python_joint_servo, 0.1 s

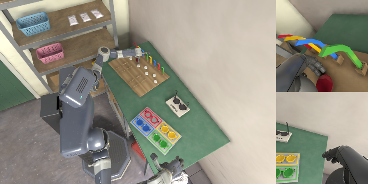R joints 89 85 -51 90 106 -89 9, 421 -395 307, 1 39 -92, 100 6 3, 96, tips 15 -12 123, 21 106 124, 4 106 125, -13 107 122, -28 104 102. L joints 61 86 -108 50 60 -65 84, 529 630 27, 0 0 -100, -15 -99 0, 54, tips 15 -13 125, 24 -81 125, 6 -81 125, -10 -40 66, -21 -39 59. Torso joints 575. Base. Camera 214 -544 1274, 14 53 -83, 97 -26 0
right.servo_j([1.545, 1.492, -0.890, 1.574, 1.849, -1.557, 0.166])
right.gripper.move(0.096)
right.move_thumb(0.015, -0.012, 0.123)
right.move_index(0.021, 0.106, 0.124)
right.move_middle(0.004, 0.106, 0.125)
right.move_ring(-0.013, 0.107, 0.122)
right.move_little(-0.028, 0.104, 0.102)
left.servo_j([1.061, 1.501, -1.879, 0.869, 1.044, -1.137, 1.468])
left.gripper.move(0.054)
left.move_thumb(0.015, -0.013, 0.125)
left.move_index(0.024, -0.081, 0.125)
left.move_middle(0.006, -0.081, 0.125)
left.move_ring(-0.010, -0.040, 0.066)
left.move_little(-0.021, -0.039, 0.059)
torso.move(0.575)
base.move(0.000, 0.000, 0.000)

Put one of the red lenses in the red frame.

right.servo_j([1.544, 1.496, -0.887, 1.571, 1.851, -1.558, 0.167])
left.servo_j([1.063, 1.504, -1.878, 0.872, 1.045, -1.137, 1.468])
left.gripper.move(0.052)
left.move_thumb(0.015, -0.015, 0.125)
left.move_index(0.024, -0.079, 0.125)
left.move_middle(0.006, -0.079, 0.125)
